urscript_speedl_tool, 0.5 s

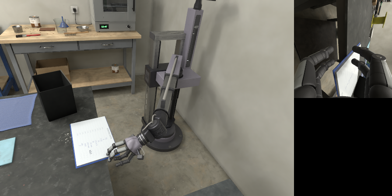R -110 703 513, -79 53 -31, -50 -84 -20, 44, tips 18 -30 147, 18 30 146, -18 29 147, -18 -30 147. Camera 1489, 4 56 83, 100 -7 0

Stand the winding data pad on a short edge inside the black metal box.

speedl(in_tool([-0.085, 0.004, 0.007, -0.01, 0.00, 0.01]), a=5)
rq_move(204)
set_thumb([0.000, 0.016, 0.000])
set_index([0.000, -0.014, 0.000])
set_middle([0.000, -0.017, 0.000])
set_ring([0.000, 0.014, 0.000])
